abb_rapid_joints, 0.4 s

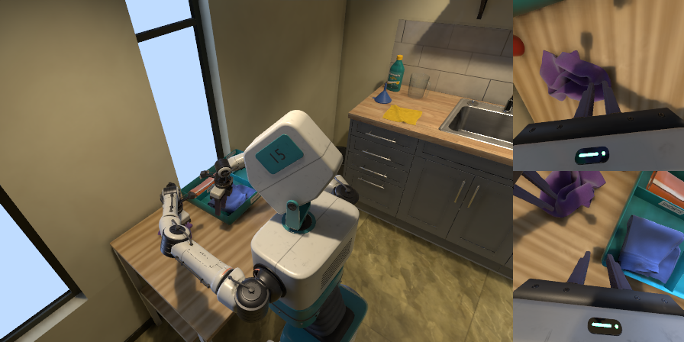R joints 106 22 -110 83 -81 69 41, 561 -82 121, 19 7 -98, 32 -95 -1, 40. L joints 95 6 -114 44 108 -74 -54, 635 101 63, 9 0 -100, -100 -1 -9, 20. Torso joints 329. Base. Camera -289 524 1132, 55 -56 -62, -75 -66 -7
T_ROB_R: MoveAbsJ [105.9,21.6,-109.6,83.1,-81.0,69.5,40.9], vmax, fine, tool0;
T_ROB_R: g_MoveTo 40.0;
T_ROB_L: MoveAbsJ [95.4,5.9,-113.6,44.0,107.9,-74.1,-54.1], vmax, fine, tool0;
T_ROB_L: g_MoveTo 19.9;
Set_torso [328.7];
Set_base [0.0,0.0,0.0];

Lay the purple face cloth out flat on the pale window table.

T_ROB_R: MoveAbsJ [106.1,21.4,-109.1,82.3,-77.0,74.4,39.3], vmax, fine, tool0;
T_ROB_L: MoveAbsJ [91.7,3.2,-115.8,38.7,109.5,-71.9,-56.7], vmax, fine, tool0;
